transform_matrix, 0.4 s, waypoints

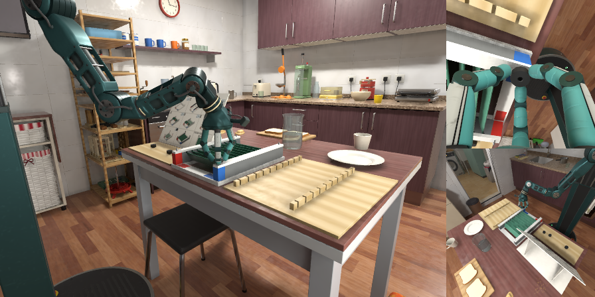R 408 -346 89, -1 0 -100, -99 14 1, 28, tips 0 -24 153, 19 11 153, -19 11 153. Base. Camera -54 -935 322, 61 75 -26, 77 -64 -2
matrix: -0.143 -0.990 -0.010 0.408 -0.990 0.143 0.001 -0.346 0.001 0.010 -1.000 0.089; gripper: 0.028; thumb: 0.000 -0.024 0.153; index: 0.019 0.011 0.153; middle: -0.019 0.011 0.153
base: 0.000 0.000 0.000

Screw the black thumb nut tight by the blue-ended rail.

matrix: 0.693 -0.721 -0.004 0.408 -0.721 -0.693 -0.007 -0.347 0.002 0.008 -1.000 0.089; gripper: 0.020; thumb: 0.000 -0.019 0.153; index: 0.014 0.008 0.153; middle: -0.014 0.008 0.153
